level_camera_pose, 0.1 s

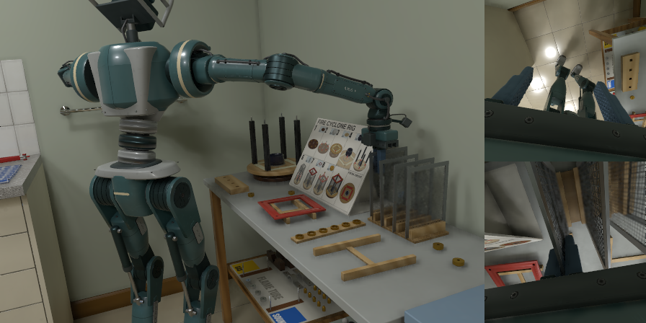R 385 334 1185, 0 100 0, 35 0 -94, 3. L -454 86 1820, 0 100 0, 99 0 -14, 91. Base. Camera 1251, -2 23 97, 100 8 0
R596584546500600500535500406003 L387521705500600500599500486091 B500500500

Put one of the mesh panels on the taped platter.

R595572546500600500535500406000 L386521705
